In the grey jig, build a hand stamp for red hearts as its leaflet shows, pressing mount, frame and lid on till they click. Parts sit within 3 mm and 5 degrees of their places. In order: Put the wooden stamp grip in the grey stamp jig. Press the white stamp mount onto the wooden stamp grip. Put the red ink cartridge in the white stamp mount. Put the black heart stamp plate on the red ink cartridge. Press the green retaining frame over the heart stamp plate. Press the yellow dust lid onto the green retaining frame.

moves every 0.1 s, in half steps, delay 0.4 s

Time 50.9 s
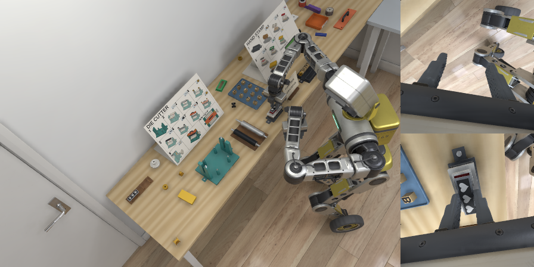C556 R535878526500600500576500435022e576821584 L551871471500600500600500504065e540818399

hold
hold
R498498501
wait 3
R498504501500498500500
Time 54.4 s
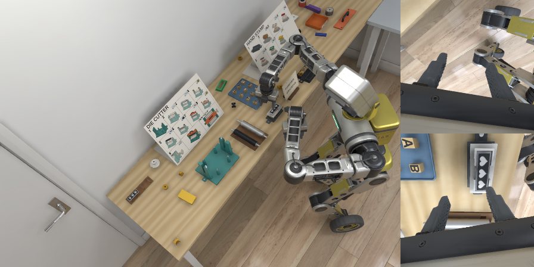C556 R524872525500600500589500455059e569820581 L551871471500600500600500504065e540818399

L499500503 B555497434
L501500502 B556497432
B554497435
R500500500500502500500 B547497442
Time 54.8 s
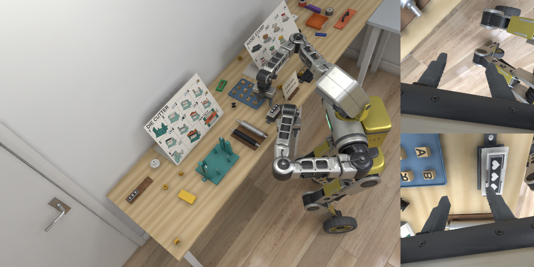C556 R520871532500600500585500447059e569820585 L542871476500600500600500495065e525818406

B538498454
R500500500500500500500 B525499469
B511499486
R501498497 L501498497
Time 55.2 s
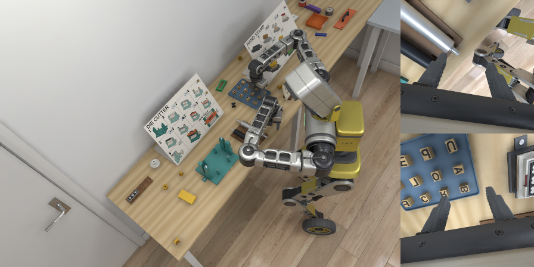C556 R512872551500600500572500431059e572820592 L523871491500600500597500475065e492818426

hold
hold
hold
hold
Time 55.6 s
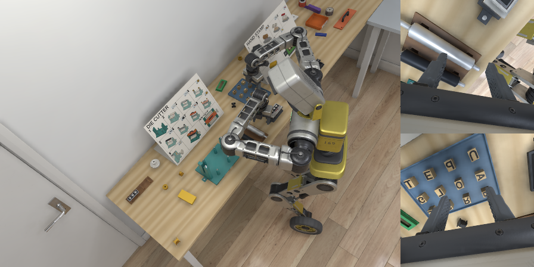C556 R510872561500600500565500424059e573820596 L514872501500600500594500466065e477818439

R476502514500492500500 L489496474500486500500
R450502531500486500500 L476490447500472500500
R429502542500484500500 L465486426500466500500
R418504549500482500500 L460482413500466500500
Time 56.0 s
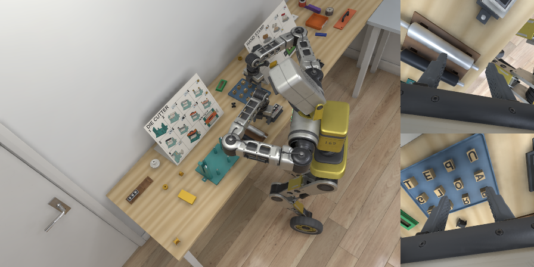C556 R510872560500600500565500424059e573820596 L515871500500600500594500466065e477818438

R414506553500482500500 L458482407500466500500
R412504553501482502500 L459482406500466500500
R412504553501482502500 L459482406497466499500
R414504553501482502500e428494473 L458484407497466499500
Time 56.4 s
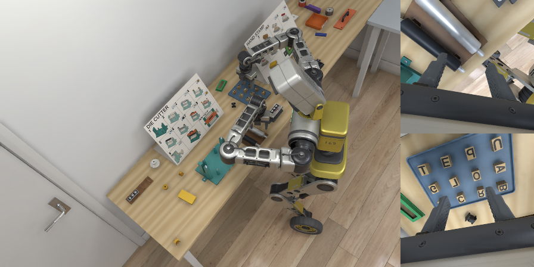C556 R498872567500600500572500431059e567820595 L509869488500600500599500485065e474817427

R412504553501484502500 L458484407498466501500
R414506553503484501500 L459482406500468500500
R428518545503482501500 L459482406500468500500
R445526534501482502500 L458484409498466501500
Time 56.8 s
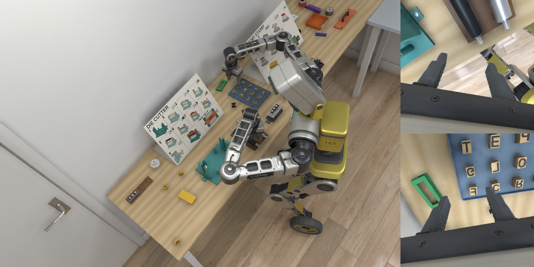C556 R479873579500600499581499441059e552820591 L500865467500600500599500511065e474816403

R470528521 L465486419497466499500
R490526508 L471488434497468499500
R499518503 L483492464500480500500
R500506500
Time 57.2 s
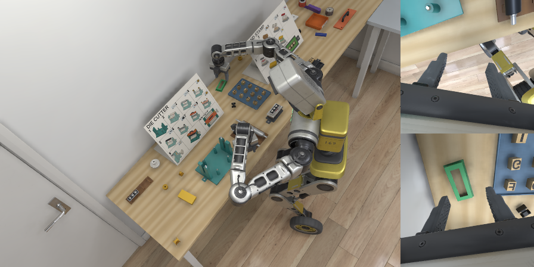C556 R463876589501600500588499452059e536820583 L491861447500600501593500536065e483816378

L500500500
L500500500
hold
hold
